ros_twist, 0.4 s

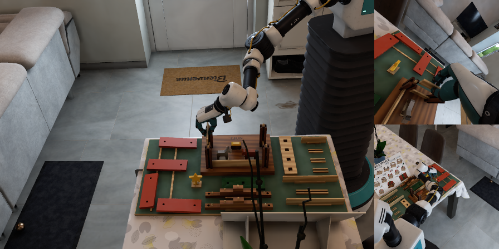R 271 -759 188, -9 1 -100, -32 -95 2, 1, tips 15 37 124, 25 53 125, 7 55 125, -10 43 56, -22 41 51. Base. Camera 1407 -979 1254, -75 9 -66, 20 98 -9

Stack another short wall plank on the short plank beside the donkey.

twist: {linear: {x: 0.003, y: 0.004, z: -0.018}, angular: {x: 0.03, y: 0.04, z: 0.00}}
gripper: {position: 0.001}
thumb: {thumb_x: 0.000, thumb_y: 0.000, thumb_z: 0.000}
index: {index_x: 0.000, index_y: 0.000, index_z: 0.000}
middle: {middle_x: 0.000, middle_y: 0.000, middle_z: 0.000}
ring: {ring_x: 0.000, ring_y: 0.000, ring_z: 0.000}
little: {little_x: 0.000, little_y: 0.000, little_z: 0.000}
cmd_vel: {linear: {x: 0.000, y: 0.000}, angular: {z: 0.000}}
